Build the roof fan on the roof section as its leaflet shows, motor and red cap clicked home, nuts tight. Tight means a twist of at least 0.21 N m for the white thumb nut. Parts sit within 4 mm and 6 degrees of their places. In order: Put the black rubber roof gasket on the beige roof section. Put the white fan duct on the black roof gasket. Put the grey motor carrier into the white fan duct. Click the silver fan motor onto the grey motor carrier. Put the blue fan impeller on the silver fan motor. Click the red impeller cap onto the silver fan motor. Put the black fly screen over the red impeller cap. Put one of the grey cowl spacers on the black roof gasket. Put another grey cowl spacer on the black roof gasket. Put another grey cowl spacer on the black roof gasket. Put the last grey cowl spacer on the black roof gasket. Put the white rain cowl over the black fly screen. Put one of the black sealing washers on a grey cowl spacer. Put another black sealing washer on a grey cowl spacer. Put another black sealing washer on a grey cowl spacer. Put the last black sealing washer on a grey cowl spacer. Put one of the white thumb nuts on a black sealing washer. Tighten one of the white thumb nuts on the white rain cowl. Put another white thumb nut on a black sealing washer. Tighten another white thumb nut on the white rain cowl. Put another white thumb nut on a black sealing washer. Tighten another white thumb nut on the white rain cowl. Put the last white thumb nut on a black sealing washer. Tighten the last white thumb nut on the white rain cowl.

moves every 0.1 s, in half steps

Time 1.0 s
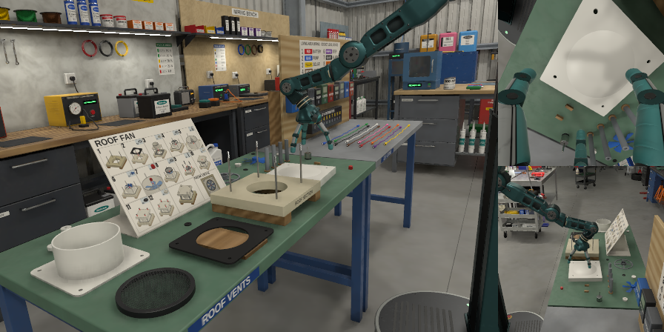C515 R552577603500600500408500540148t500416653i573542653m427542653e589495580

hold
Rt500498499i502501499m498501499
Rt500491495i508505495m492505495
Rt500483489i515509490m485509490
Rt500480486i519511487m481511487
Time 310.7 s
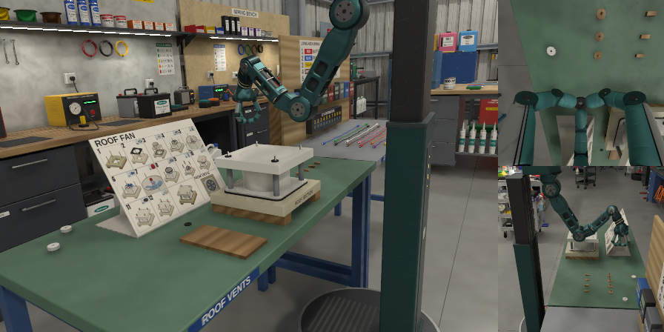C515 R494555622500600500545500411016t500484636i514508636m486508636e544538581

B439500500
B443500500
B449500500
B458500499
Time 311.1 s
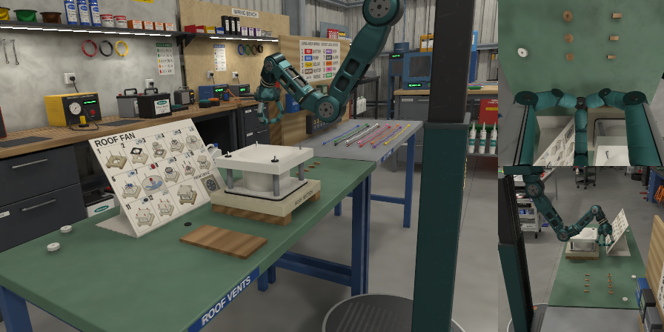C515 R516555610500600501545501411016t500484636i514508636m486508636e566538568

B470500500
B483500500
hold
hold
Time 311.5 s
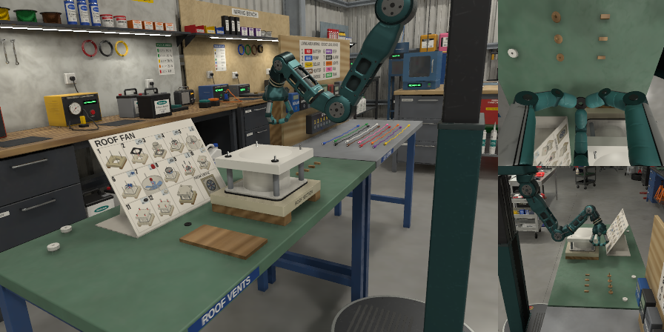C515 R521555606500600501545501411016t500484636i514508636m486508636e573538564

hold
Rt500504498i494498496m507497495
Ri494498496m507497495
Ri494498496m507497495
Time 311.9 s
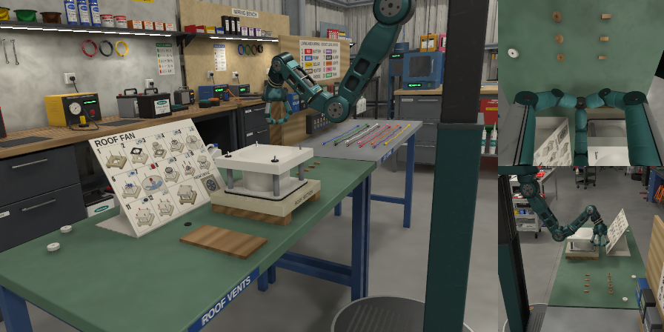C515 R520555607500600500545500411016t500484636i514508636m486508636e573538564

Ri494498496m507497495
Ri494498496m507497495
Ri494498497
Ri494498497m507497496
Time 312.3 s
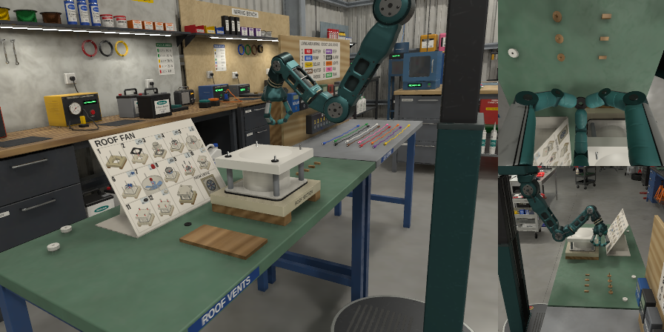C515 R520555607500600500545500411016t500484636i514508636m486508636e573538564

R501498492500498500500i494498497m507497496
R501498472500494500500i494498496m507497495
R500500447500488500500i494498496m507497495
R500500423500482500500i494498496m507497495
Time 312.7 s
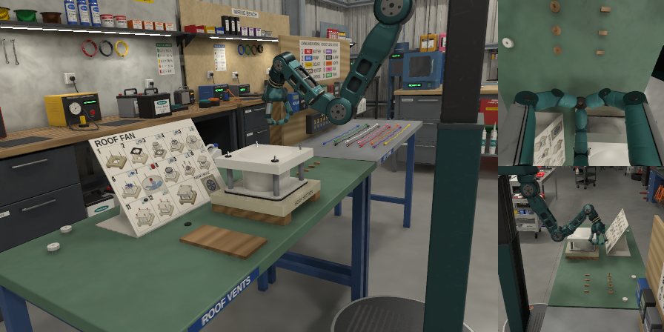C515 R520555601500600501549501413016t500484636i514508636m486508636e574539561

R503498405500478500500i494498496m507497495
R509498396498474500500i494498496m507497495
R512498392498472500500i494498496m507497495
R516498393498472500500i494498496m507497495
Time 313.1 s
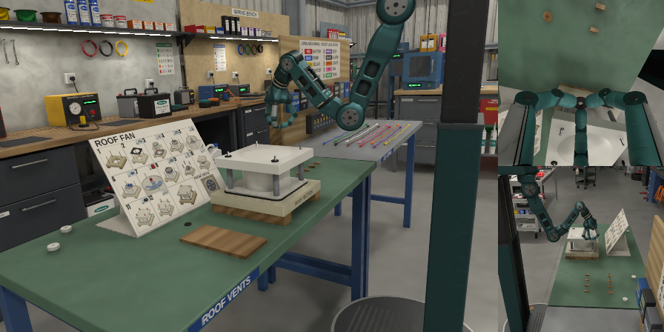C515 R522555576500600501567501426016t500484636i514508636m486508636e579543551

R519498396498470500500i494498496m507497495
R523498396498468500500i494498496m507497495
R527500395498466498500i494498496m507497495
R529500398498466498500i494498496m507497495
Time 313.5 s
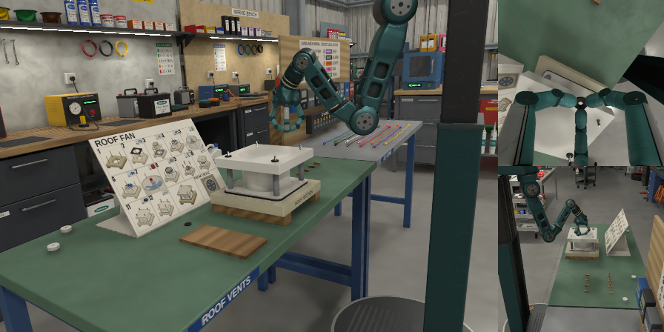C515 R527554553500600501583501444016t500484636i514508636m486508636e586546543

R529498406498468500500i494498496m507497495
R529498420496470499500i494498496m507497495
R524500435496474499500i494498496m507497495
R522502447498478500500i494498496m507497495
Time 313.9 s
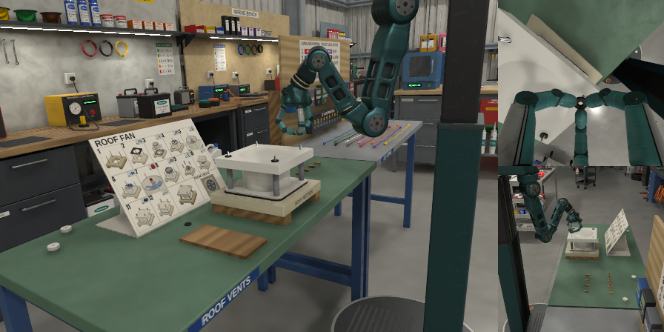C515 R533554536500600500593500463016t500484636i514508636m486508636e591547539

R517508460498484500500i494498496m507497495
R510522477498492498500i494498496m507497495
R504526491i494498496m507497495
Ri494498496m507497495
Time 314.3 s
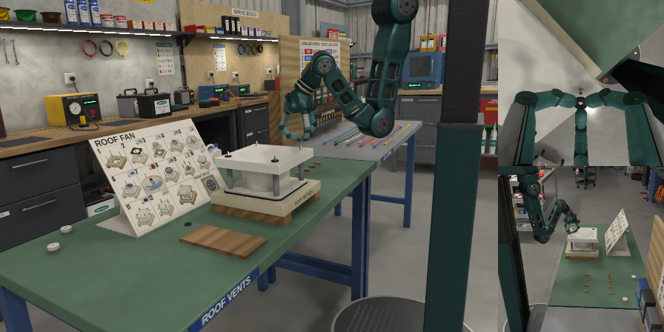C515 R536558532501600500595499469016t500484636i514508636m486508636e596548539

R500504500i493498496m507497495
Ri493498496m507497495
Ri493498496m507497495
R500500502i493498496m507497495
R499504506500500502500i493498496m507497495
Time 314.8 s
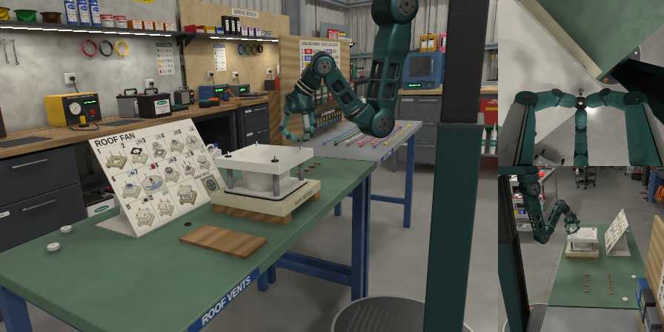C515 R535559532501600500595499468016t500484636i514508636m486508636e596548539

R499506508i493498496m507497495
R499506508502500500500i493498496m507497495
R499508508i493498496m507497495
R499510504i493498496m507497495
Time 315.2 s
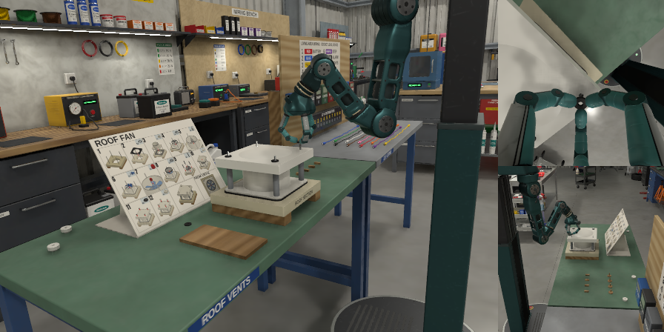C515 R535560534500600501595500468016t500484636i514508636m486508636e598548540

R500512500i493498496m507497495
R500512500i493498496m507497495
R500510500500500502500i493498496m507497495
R500510500i493498496m507497495
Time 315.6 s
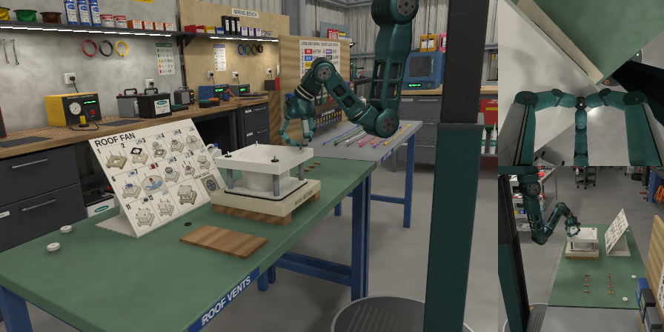C515 R535563534500600500595500468016t500484636i514508636m486508636e600548540

R500512500i493498496m507497495
R500512500i493499496m507497495
R500510500i493499496m507497495
R500510500i493499496m507497495
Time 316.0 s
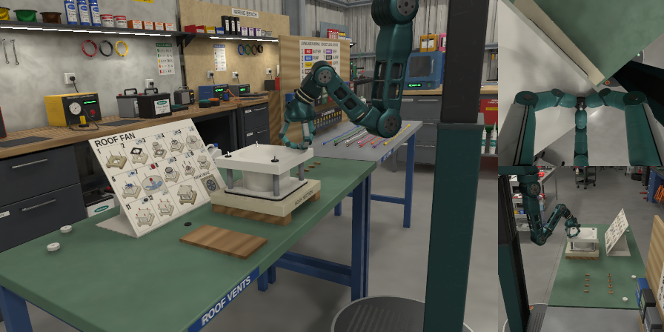C515 R535565534499600500595501469016t500484636i514508636m486508636e602549541

R500510500i493499496m507497495
R500508500i493499497m507497496
Ri493499497m507497496
R500500500i493499497m507497496
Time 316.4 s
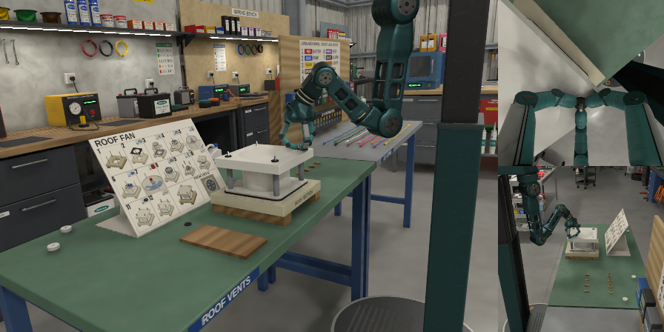C515 R535566534499600500595501469016t500484635i514508635m486508636e603549541

Ri493499497m507497496
Ri493499496m507497495
Ri493499496m507497495
Ri493499496m507497495
Ri493499496m507497495
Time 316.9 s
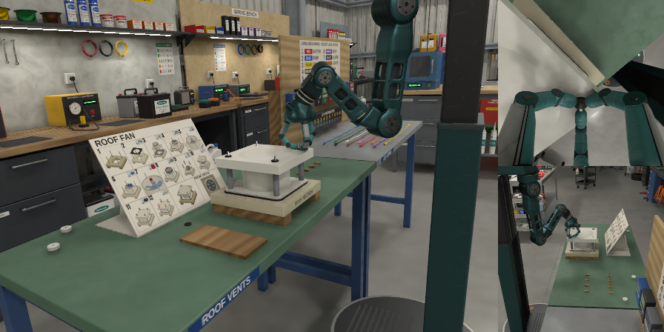C515 R535566534499600500595501468016t500484636i514508636m486508636e602549541

Rt500502499i497499498m504499498
Rt500500501i499500500m501500500
Rt500499500i501500500m499501500
Rt500498500i502501500m498501500
Rt500497500i503502500m497502500
Rt500496500i503502500m497502500
Rt500495500i504502500m495503500
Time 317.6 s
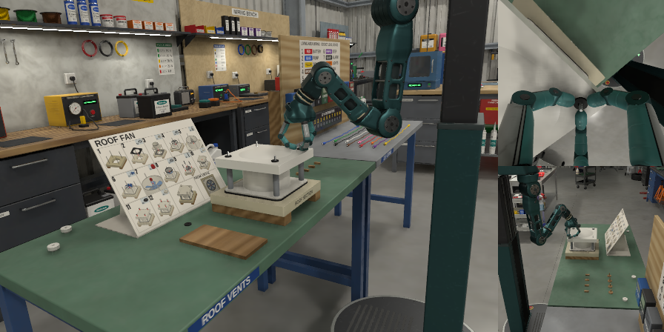C515 R535566534499600500595501468023t500480636i517510635m483510635e603549541

Ri503502501m495503501
Rt500498501
Rt500499501
Ri502501501
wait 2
